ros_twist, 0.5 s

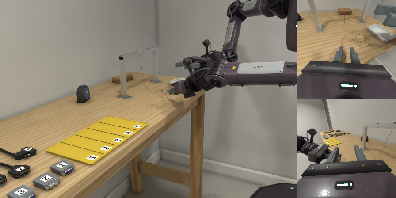R 495 -297 132, 96 29 0, 29 -96 0, 50. L 559 -226 43, 23 -88 -42, -97 -26 1, 24. Camera 968 864 384, -25 -92 -31, -96 27 -3

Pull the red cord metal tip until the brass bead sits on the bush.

right_twist: {linear: {x: 0.000, y: 0.000, z: 0.000}, angular: {x: 0.00, y: 0.00, z: 0.00}}
right_gripper: {position: 0.050}
left_twist: {linear: {x: -0.023, y: 0.084, z: 0.123}, angular: {x: 0.01, y: 0.00, z: 0.00}}
left_gripper: {position: 0.060}
